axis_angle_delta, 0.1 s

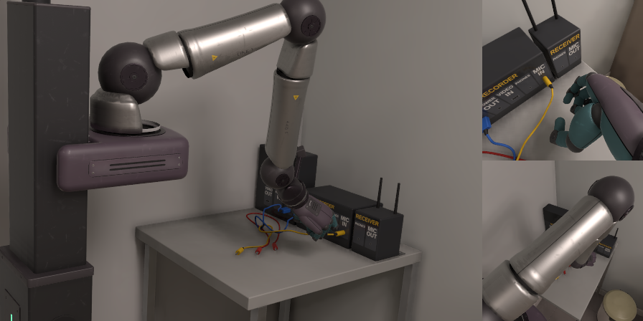R 584 8 64, 41 55 -73, 62 -75 -23, 14, tips 18 26 106, 17 68 108, 6 43 74, -10 40 66, -22 40 59. Base. Camera -483 -1042 556, 60 77 -22, 79 -60 7

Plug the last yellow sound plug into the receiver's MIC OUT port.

position: -1.2 0.8 0.1; rotation: -0.03 -0.27 0.96 12.5; gripper: 1.4; thumb: 0.0 0.0 0.0; index: 0.0 0.0 0.0; middle: 0.0 0.0 -0.1; ring: 0.0 0.0 0.0; little: 0.0 0.0 0.0
base: 0.0 0.0 0.0
